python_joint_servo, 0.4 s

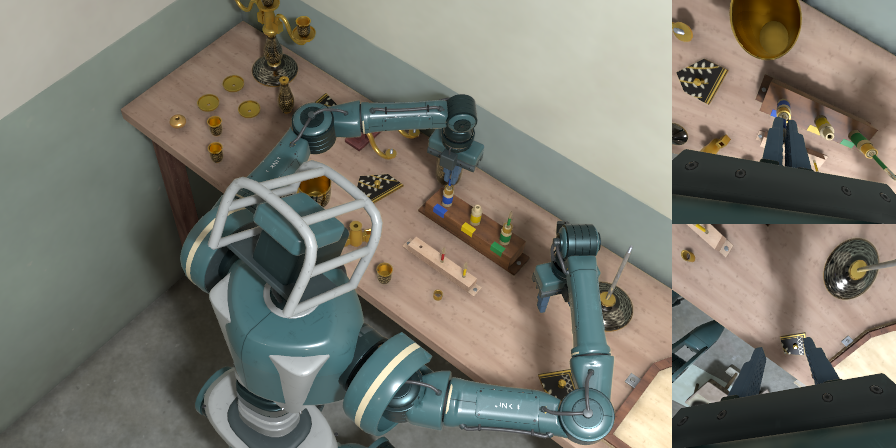R joints 101 62 -82 104 -80 106 -12, 432 -309 1082, 0 0 -100, 83 -56 0, 49. L joints 100 10 -93 58 98 -94 -120, 571 59 1034, 0 1 -100, 22 -98 -1, 5. Torso joints 392. Base. Camera -473 -605 2559, 41 41 -81, 68 -73 -2
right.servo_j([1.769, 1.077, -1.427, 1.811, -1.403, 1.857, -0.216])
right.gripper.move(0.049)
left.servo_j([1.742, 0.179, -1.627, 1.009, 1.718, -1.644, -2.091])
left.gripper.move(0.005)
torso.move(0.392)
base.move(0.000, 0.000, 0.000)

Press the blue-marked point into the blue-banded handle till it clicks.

right.servo_j([1.765, 1.071, -1.430, 1.801, -1.407, 1.854, -0.222])
left.servo_j([1.702, 0.181, -1.645, 1.015, 1.698, -1.601, -2.090])
left.gripper.move(0.000)
